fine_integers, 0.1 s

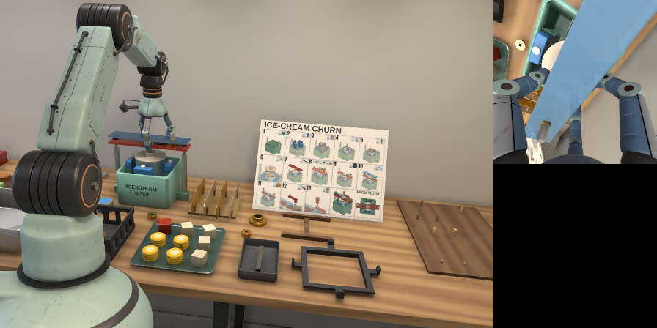R 568 -72 195, 0 1 -100, 98 -20 0, 57, tips 0 -47 147, 25 17 146, -27 17 145. Base. Camera -745 -293 679, 92 -6 -39, -4 -100 5
56838,-7199,19512,-24207,-19863,-122,5704,0,-4732,14681,2541,1661,14569,-2670,1741,14546,0,0,0

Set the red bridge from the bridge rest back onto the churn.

56846,-7209,19056,-24201,-19858,-108,4201,0,-2763,14358,2411,492,14342,-2537,539,14321,6,-6,0
